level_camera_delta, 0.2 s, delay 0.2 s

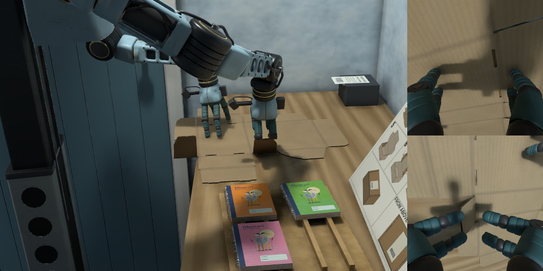R 132 551 1222, 0 97 26, -2 -26 97, 23, tips 19 -22 108, 19 18 107, -19 18 107, -19 -20 108. L 13 592 1415, 16 99 -4, 25 0 97, 112, tips 19 66 131, 19 -64 131, -19 -66 131, -19 66 131. Base. Camera 610, -2 40 91, 100 5 0

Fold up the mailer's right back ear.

R500536457524500500513t500495503i500509505m500509505r500494503 L499509501502501499487t500494502i500513504m500500500r500500500
